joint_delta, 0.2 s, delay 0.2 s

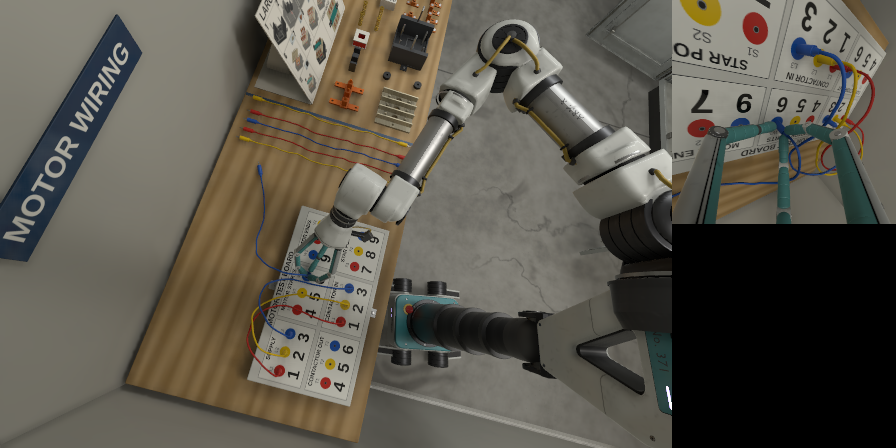R joints 80 63 -103 122 73 -37 -1, 549 -124 72, 28 54 -80, 37 71 61, 11, tips 0 -20 200, 7 3 197, -7 3 197. Torso joints 428. Base. Camera 565 -60 847, -10 -25 -96, -99 -7 12

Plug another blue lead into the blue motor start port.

R500499500501497499503507t500504500i508506503m491506503 B500500500
